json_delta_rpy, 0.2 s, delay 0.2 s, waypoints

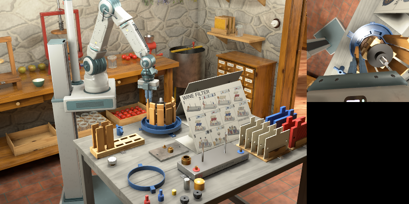R 357 -222 160, 0 0 -100, 89 -46 0, 7. Base. Camera 200 -2069 882, 9 93 -37, 99 -11 -2

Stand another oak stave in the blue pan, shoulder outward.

{"arm": {"position": {"x": -0.1, "y": -0.1, "z": -1.1}, "rotation": {"roll": -0.5, "pitch": 0.0, "yaw": -0.5}, "grip": 0.18}}
